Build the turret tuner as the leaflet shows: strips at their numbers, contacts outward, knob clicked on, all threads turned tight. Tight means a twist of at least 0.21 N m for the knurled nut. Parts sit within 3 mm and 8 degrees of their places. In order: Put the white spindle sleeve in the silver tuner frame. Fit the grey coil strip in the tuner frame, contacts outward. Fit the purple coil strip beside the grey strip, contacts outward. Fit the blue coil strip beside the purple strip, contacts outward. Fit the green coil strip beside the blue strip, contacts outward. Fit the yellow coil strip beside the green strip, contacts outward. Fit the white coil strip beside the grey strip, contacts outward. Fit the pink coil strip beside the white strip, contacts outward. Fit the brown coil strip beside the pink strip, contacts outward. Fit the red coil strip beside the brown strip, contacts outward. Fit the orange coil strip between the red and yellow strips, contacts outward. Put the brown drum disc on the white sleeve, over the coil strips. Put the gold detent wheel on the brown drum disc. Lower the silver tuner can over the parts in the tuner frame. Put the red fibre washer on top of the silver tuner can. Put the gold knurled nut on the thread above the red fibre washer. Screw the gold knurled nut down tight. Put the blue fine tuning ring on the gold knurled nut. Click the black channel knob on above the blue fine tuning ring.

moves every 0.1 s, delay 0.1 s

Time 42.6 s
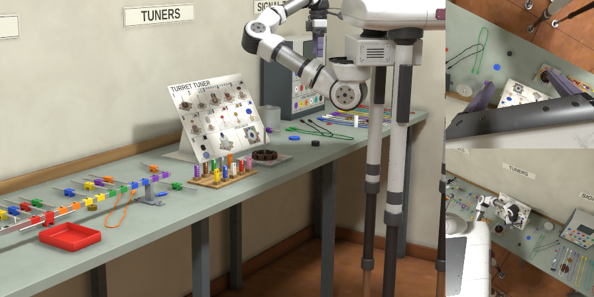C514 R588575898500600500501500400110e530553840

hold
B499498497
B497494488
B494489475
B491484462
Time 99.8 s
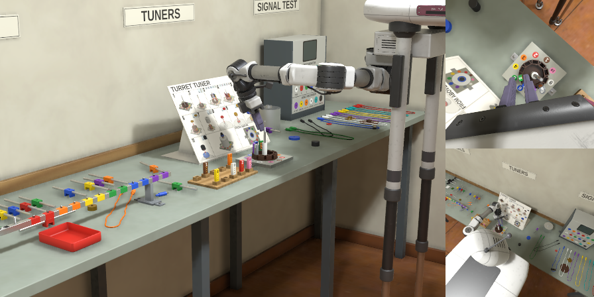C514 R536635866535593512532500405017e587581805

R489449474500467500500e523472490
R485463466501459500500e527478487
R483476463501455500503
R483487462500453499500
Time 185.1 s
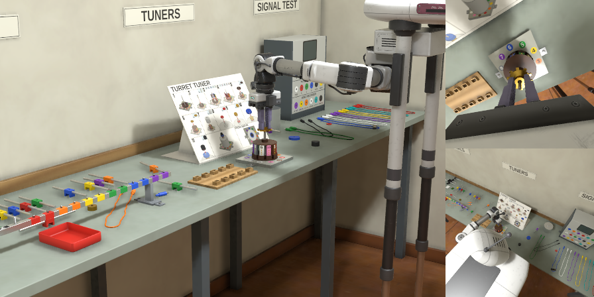C514 R538636858500600500580500561019e602580795

R500512500
R500511500
R500511500
R500509500
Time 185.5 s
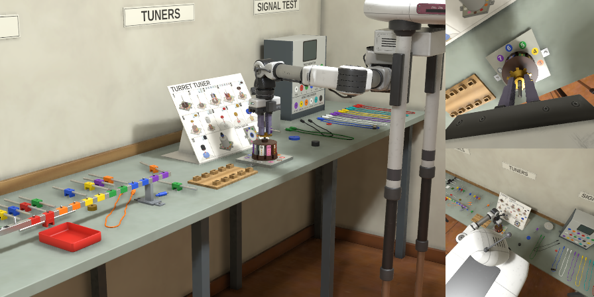C514 R538641858500600500580500561019e602583794

R500505500
hold
hold
R500500500500500500512
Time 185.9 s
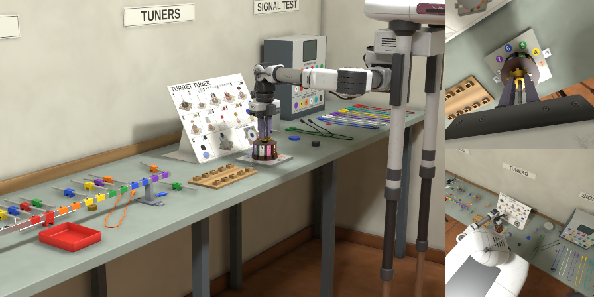C514 R538644858500600500580500561019e602584794

hold
hold
hold
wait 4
R500485500
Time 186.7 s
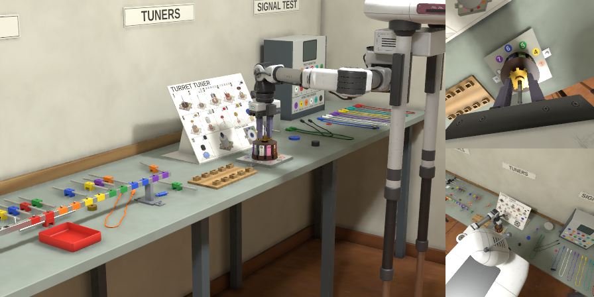C514 R538644858500600500580500561031e602584794

R500468502
R501453508
R502446518
R503450533
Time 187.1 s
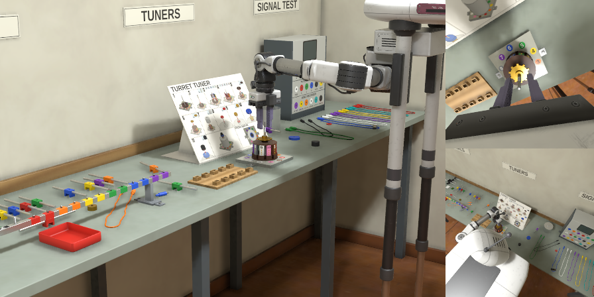C514 R538632860500600500580500561031e601578795

R504461546500500500503
R505478556
R505491561500500499505
R505499564
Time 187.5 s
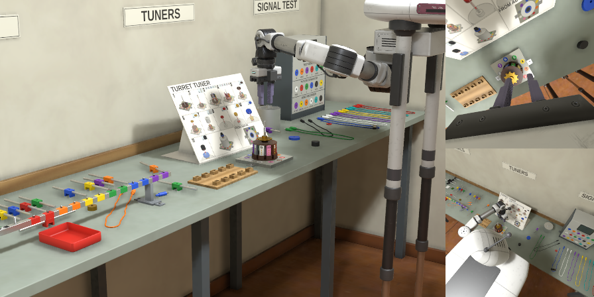C514 R540615877499600500580501561031e592567804

R505502564500500500506
R506504564
R506504563
R505504564501499500500
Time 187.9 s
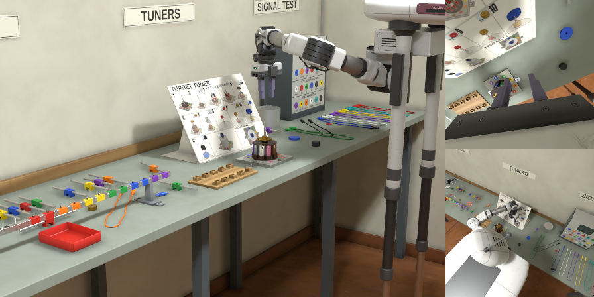C514 R543616904500600499580500561037e577563822

R505504564501499500504
R505504564e475501554
R505504564e478503556
R505504564
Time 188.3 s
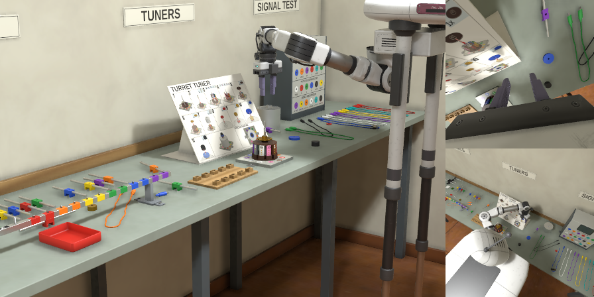C514 R545617931500600500579500561041e566562844

R505504564501500500503
R505504563
R505504563
R505504564
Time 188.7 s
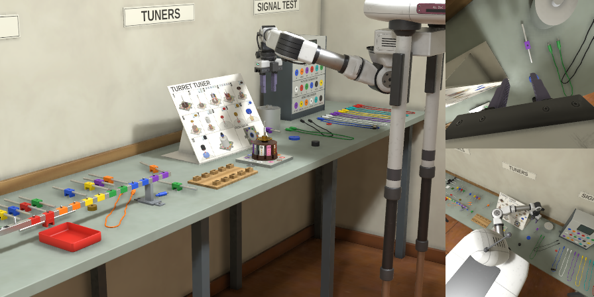C514 R548619958501600500579499561044e560563869

R505504564500500501503
R505506563
R504510560
R503522547501500500500
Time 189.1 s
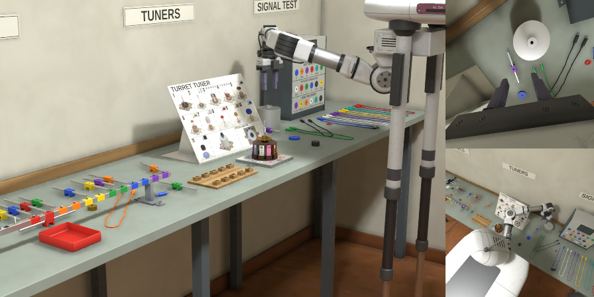C514 R551621985500600499579500561047e562566896

R502533532
R499534516
R499526506
R499514500
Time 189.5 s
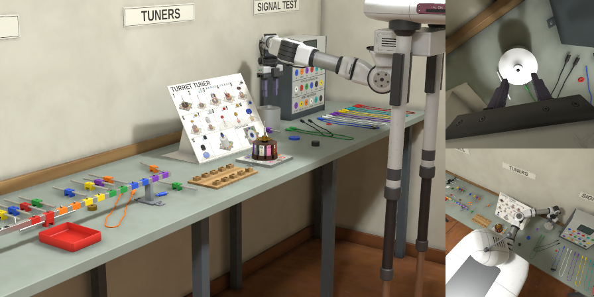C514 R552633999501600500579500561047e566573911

hold
hold
R500500500
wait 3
R498508501500500500489
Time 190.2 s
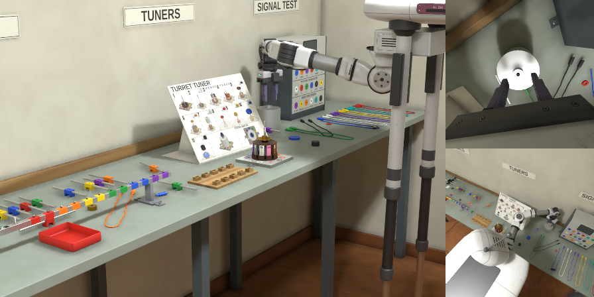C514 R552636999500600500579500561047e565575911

R496516501
R496519501
R498516500
R500509500
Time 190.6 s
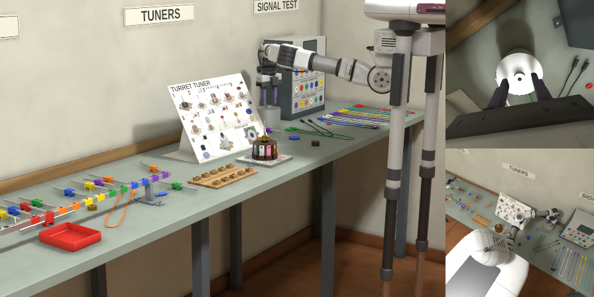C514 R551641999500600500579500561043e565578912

hold
hold
R500500500500500500481
hold
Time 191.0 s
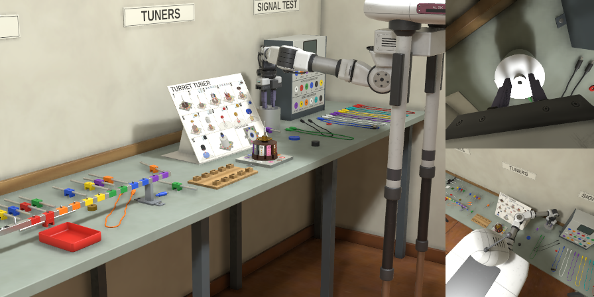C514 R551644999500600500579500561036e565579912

hold
hold
hold
R500499500500500500490
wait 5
R499499500
hold
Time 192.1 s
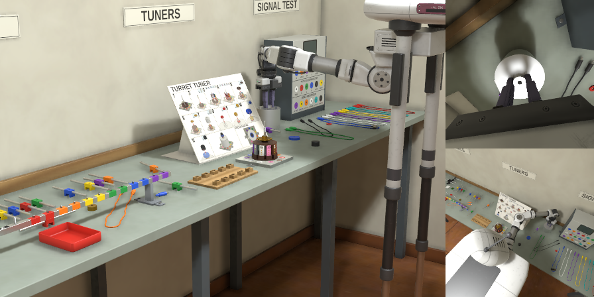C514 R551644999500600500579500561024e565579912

R500499500
hold
R500497500
R500484500
R500469500
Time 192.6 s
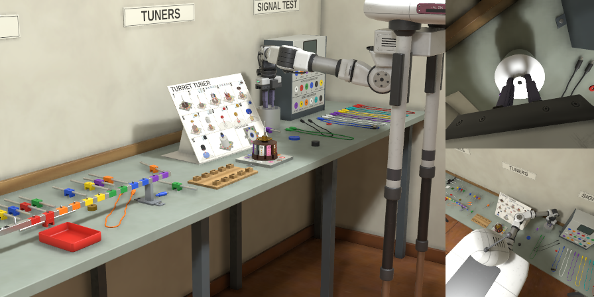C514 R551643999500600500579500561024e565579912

R500451500
R501441499
R501436498
R500437494
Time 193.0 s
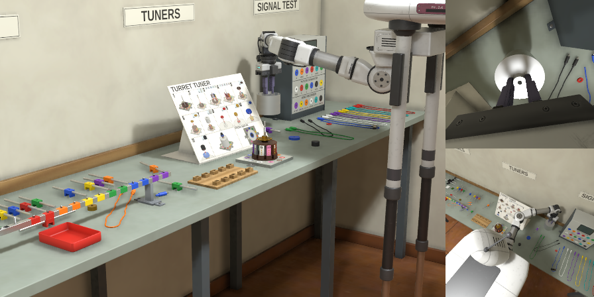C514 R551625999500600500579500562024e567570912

R499440485
R498445473
R497456459
R496468448
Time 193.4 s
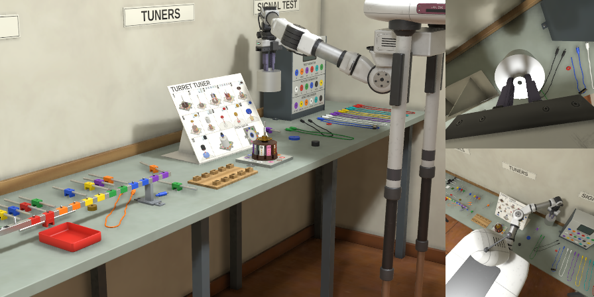C514 R550600995500600500579500562024e569558908

R495482440
R495492437
R495498436
R496499436
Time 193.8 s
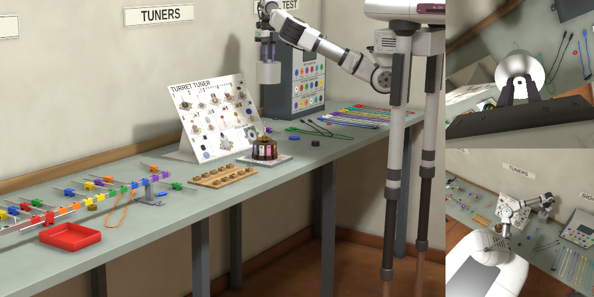C514 R548590971500600501579500562024e566551884

R496500435
R495500435
R494500436
R495500436
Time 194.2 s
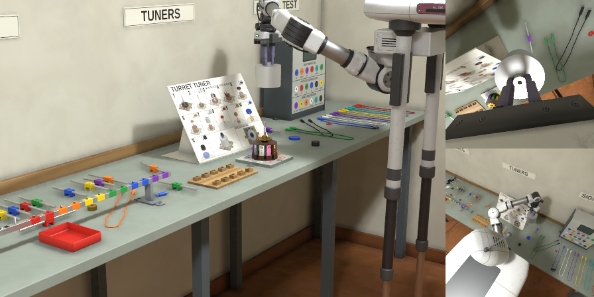C514 R546590944500600500579500562024e567551858

R495500435
R495500435
R495500436
R495500436
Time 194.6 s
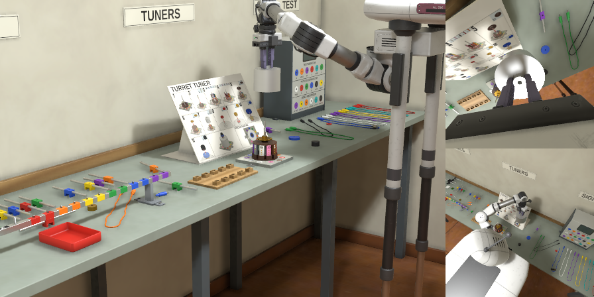C514 R543590917500600500579500562024e573553835

R495500436
R495500436
R495502437
R496507439e536504466
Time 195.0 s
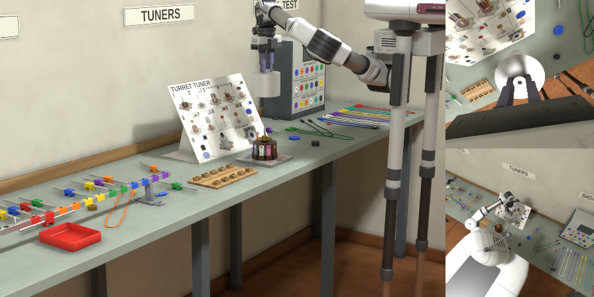C514 R541590890500600500579499562024e584558816

R496517443e535505470
R497528450
R497540463e523517478
R497546474e520510484
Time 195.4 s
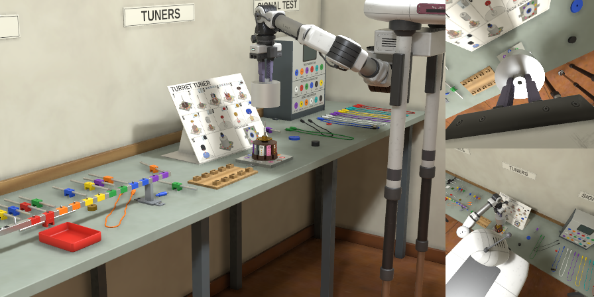C514 R539597866500600500579499562024e598563802

R499545485e512512489
R500541493e505516492
R499532498500500501500
R499522500
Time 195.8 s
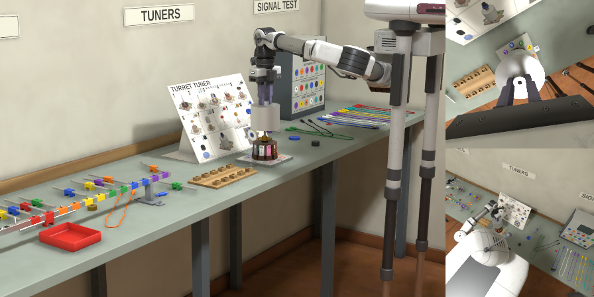C514 R539616858501600500579499561024e603569797

R501511500
R500503500
hold
hold
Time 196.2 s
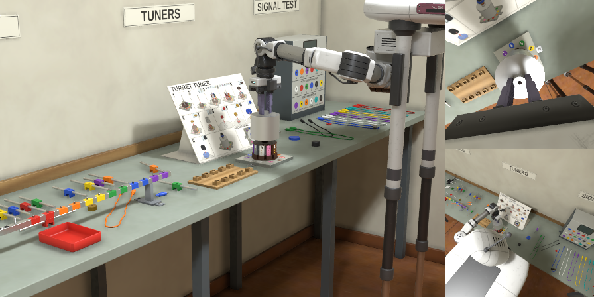C514 R538622858500600500579500562024e603572796

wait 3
R500502500
R500505500500500499500
R501508500
R500510500
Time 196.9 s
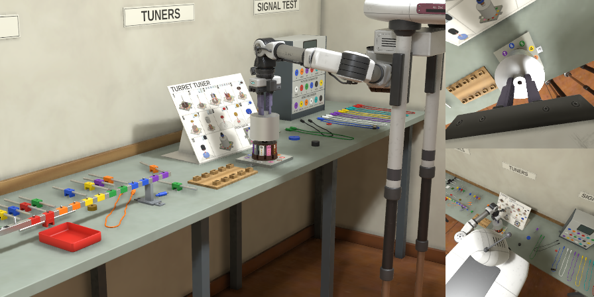C514 R538623858500600500579500562024e603572796

R500512500
R500512500
R500512500
R500512500
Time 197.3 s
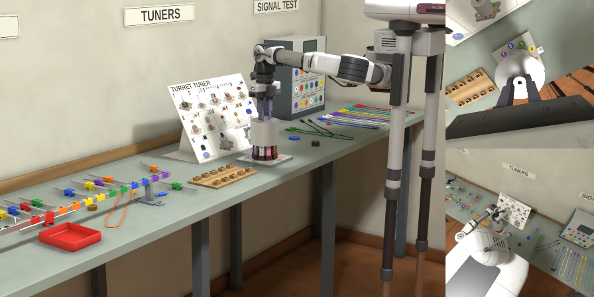C514 R538628858501600500579499562024e603574795

R500512500
R500512500
R501512500
R500512500
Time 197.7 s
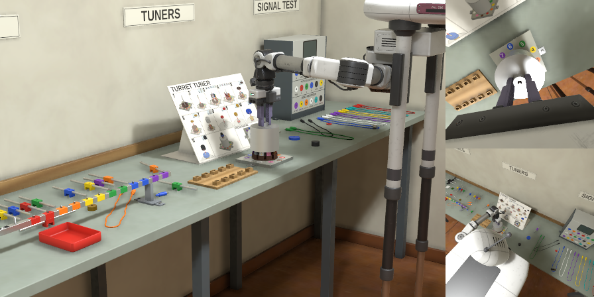C514 R538633858501600500579499561024e602577795

R500512500
R500511500
R500509500
R500508500
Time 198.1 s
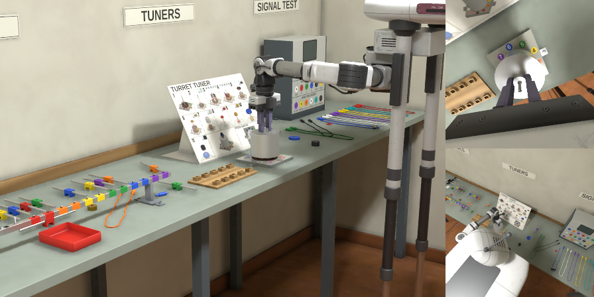C514 R538638858501600500579499561024e602579795

R500505500
hold
R500500500
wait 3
R500500500500500500513
hold
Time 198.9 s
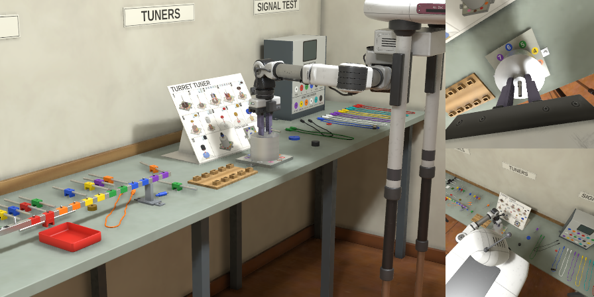C514 R538641858501600500579499561024e602581795

hold
hold
hold
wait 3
R501484501
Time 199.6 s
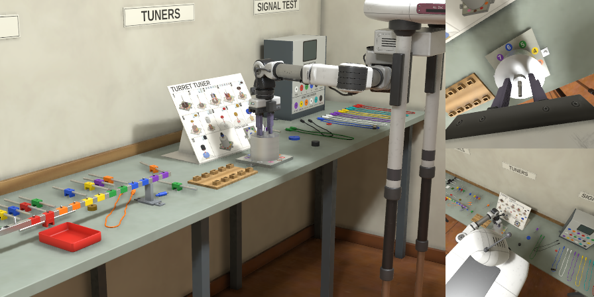C514 R538641858501600500579499561037e602581795

R502467503500501500500
R507454512500503500500
R512451524500506500500
R520462539500510500500
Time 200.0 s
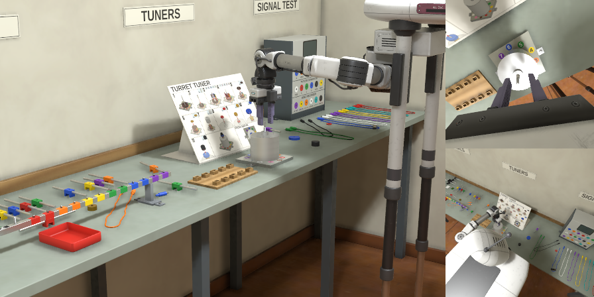C514 R540629860500600500580499560037e602575796

R526478550500513500503
R529494556500514499500
R530503558500514499500
R531508558500514500500
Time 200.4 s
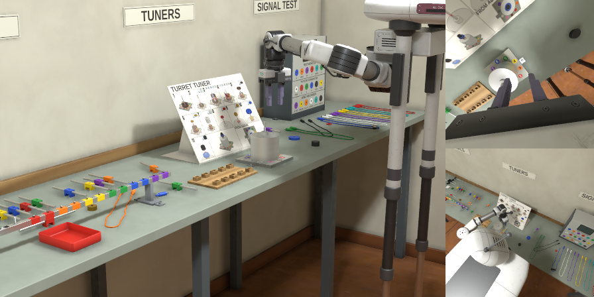C514 R550618879500600500589500546037e595567802

R531509558500514500500
R530509558501514500500
R530509558501514500500
R530508558501514500500
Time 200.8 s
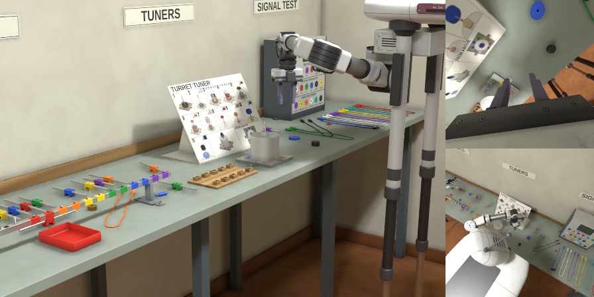C514 R563621904500600500596500526040e581565816

R530508558500515500500
R530508558500515499503e468500559
R530508558501514499500e472503562
R530508558501514500500
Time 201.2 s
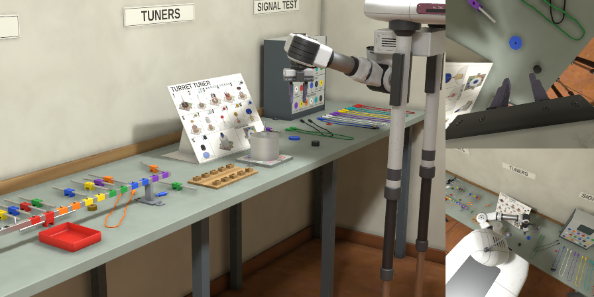C514 R576625928500600499600500505040e567563839

R530508558501514500500
R530508558501514500500
R530507558501515500500
R530507558501515500500
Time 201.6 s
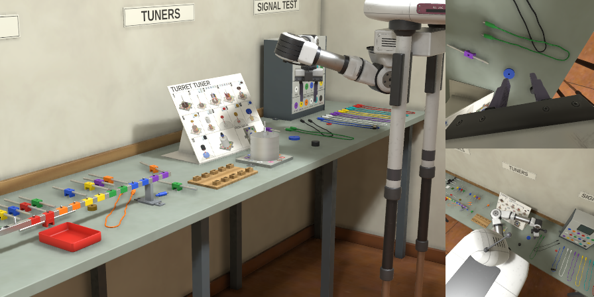C514 R589628953500600500599499485043e560564868

R530508558500514500503
R530508558500514500500
R530508558501514500500
R530509558501514500500
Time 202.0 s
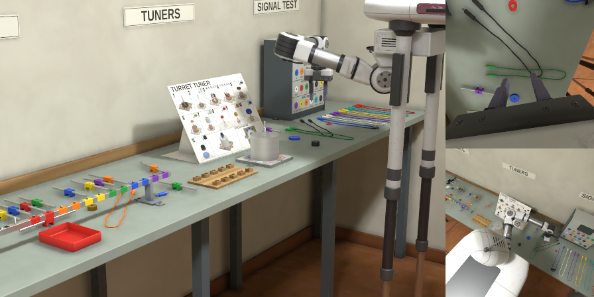C514 R603632977500600499593499464046e562566897

R529512556501514500500
R525522551501513500500
R520533543501511500500
R514543530501507500500
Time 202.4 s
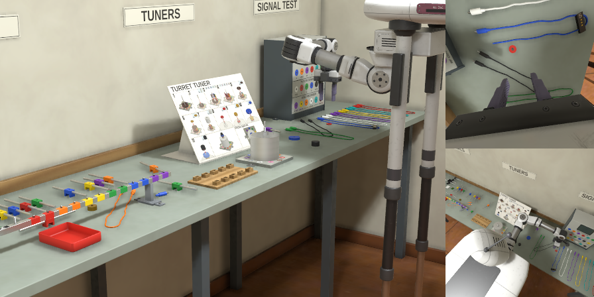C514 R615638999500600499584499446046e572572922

R508546517501504500500
R502540508
R499529503
R499515500
